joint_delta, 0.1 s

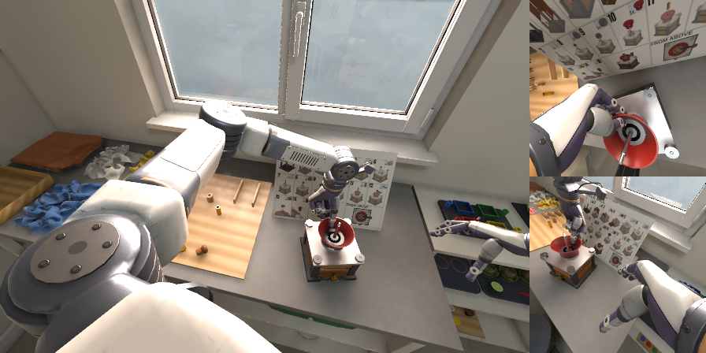R joints 54 21 -39 59 82 -78 -26, 632 -102 223, -34 26 -90, 61 79 0, 96, tips 15 -12 123, 21 106 124, 4 106 125, -13 107 122, -28 104 102. L joints 82 36 -106 79 88 -74 105, 556 188 151, -36 -47 -80, -36 -73 59, 0, tips 15 -39 124, 25 -48 125, 7 -51 125, -10 -43 56, -22 -42 51. Torso joints 887. Base. Camera 111 56 753, 53 49 -69, 68 -74 0

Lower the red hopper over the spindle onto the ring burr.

R500500500501500500500500t500500500i500500500r500500500l500500500 L500501500500500500500500t500502500i500498501m500498500r500500500l501501501 B500500500
